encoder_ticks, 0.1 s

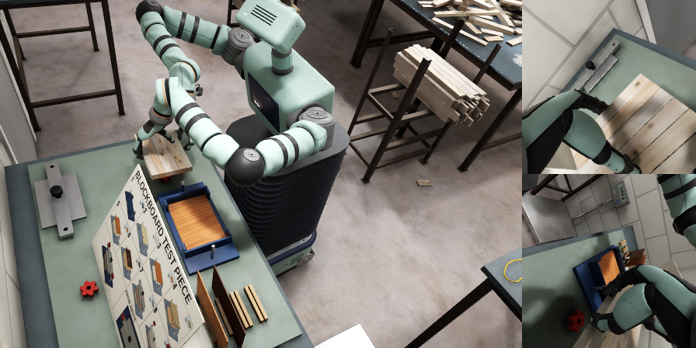R joints 111 59 -80 131 88 -53 22, 425 -2 960, 40 2 -92, -4 100 1, 34, tips 15 19 104, 17 61 105, 7 70 105. L joints 106 44 -66 100 117 -113 111, 514 13 981, -28 3 -96, -96 8 28, 81, tips 13 10 103, 18 -88 105, 4 -88 105. Torso joints 161. Base. Camera 786 821 1830, -44 -51 -74, -84 52 14
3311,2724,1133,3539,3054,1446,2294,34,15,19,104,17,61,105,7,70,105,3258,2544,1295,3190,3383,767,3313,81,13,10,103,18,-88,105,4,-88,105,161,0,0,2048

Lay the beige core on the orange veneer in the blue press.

3307,2735,1134,3541,3046,1447,2296,34,13,17,104,17,64,105,4,66,105,3262,2536,1290,3187,3392,765,3318,71,13,11,104,17,-76,108,4,-78,107,161,-18,35,2108
